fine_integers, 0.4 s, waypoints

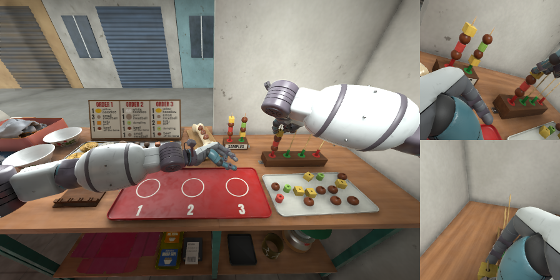R 825 -201 195, 49 11 -87, 20 -98 0, 9, tips 22 38 153, 24 78 154, 9 56 78. L 680 -5 107, -7 -89 -44, -100 6 3, 16, tips 21 -32 153, 23 -83 155, 8 -54 92. Base. Head 10 34. Camera 240 15 508, 82 14 -56, 17 -98 0
82501,-20103,19528,-29648,-3035,-7970,852,2223,3814,15264,2372,7807,15419,880,5604,7831,68028,-486,10662,14886,-15606,8968,1585,2120,-3239,15336,2263,-8331,15530,810,-5396,9221,0,0,0,1736,5924

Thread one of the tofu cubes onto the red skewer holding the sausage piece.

82509,-20197,19531,-29654,-3032,-7956,1590,2234,3132,15271,2269,8438,15418,880,5604,7931,68048,-492,10642,14887,-15604,8965,1602,2135,-3255,15338,2292,-8246,15525,848,-5413,9188,-20,7,-1,1734,5923
